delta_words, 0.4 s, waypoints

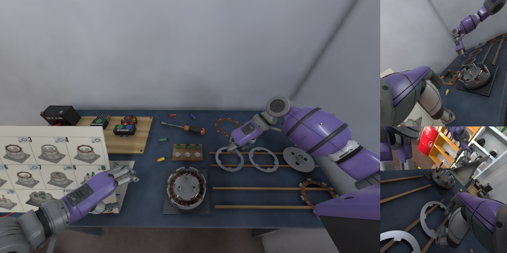R 194 489 316, 0 100 6, -95 2 -30, 15, tips 17 26 107, 18 68 107, 6 43 74, -10 40 66. L -188 423 135, 23 92 32, -54 39 -74, 70, tips 15 -4 125, 21 -89 125, 4 -89 125, -12 -90 122. Base. Camera 539, 0 74 68, 100 0 0

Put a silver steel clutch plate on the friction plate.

R right 17 down 28 away 6 tipnear 3 ccw 2 tipright 2t500500500i500500500m500500500r500500500 L right 0 open 1t500499500i500500500m500499500r500500500 B500500500
